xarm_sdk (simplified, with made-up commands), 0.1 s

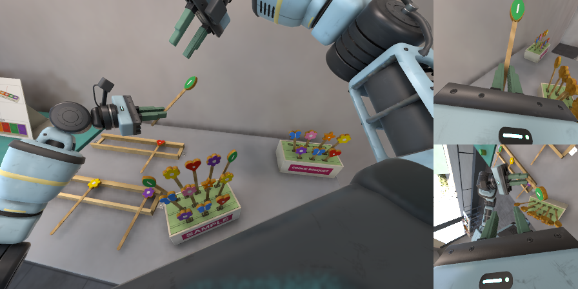R 519 -109 489, -12 70 -70, 29 -65 -70, 34. L 554 -24 310, 22 -94 -26, -95 -15 -28, 9. Base. Head -21 43. Camera 97 -31 575, 68 -26 -69, -36 -93 0
right.set_servo_cartesian([519.2, -108.5, 488.7, -134.9, -7.3, 16.6])
right.set_gripper_position(260)
left.set_servo_cartesian([554.1, -24.2, 309.8, -133.2, -67.8, -125.6])
left.set_gripper_position(72)
base.move(0.0, 0.0, 0.0)
head.move(-21.2, 43.5)

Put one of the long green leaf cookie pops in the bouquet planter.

right.set_servo_cartesian([519.8, -108.6, 487.4, -135.0, -7.3, 16.6])
left.set_servo_cartesian([552.9, -22.0, 311.5, -133.1, -67.8, -125.7])
left.set_gripper_position(71)
base.move(0.2, 0.9, 0.0)
